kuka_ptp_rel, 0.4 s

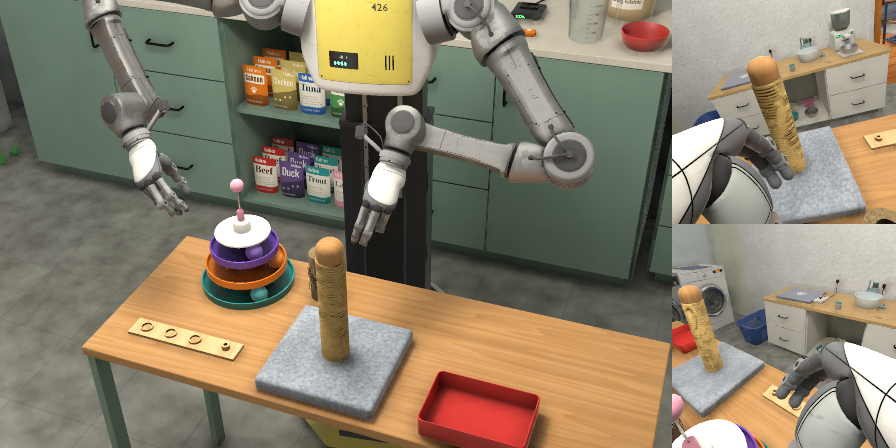R joints 41 101 -86 130 41 2 76, 447 -335 965, -13 57 -81, 98 19 -2, 60, tips 12 13 134, 26 88 135, 6 89 135, -11 44 71. L joints 38 45 -78 142 3 -90 108, 445 59 930, 5 -32 -95, -100 -9 -2, 46, tips 14 -20 134, 26 -82 136, 7 -82 135, -11 -43 71. Torso joints 781. Camera 1925 423 1988, -79 -23 -56, -24 97 -4

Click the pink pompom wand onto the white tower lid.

END
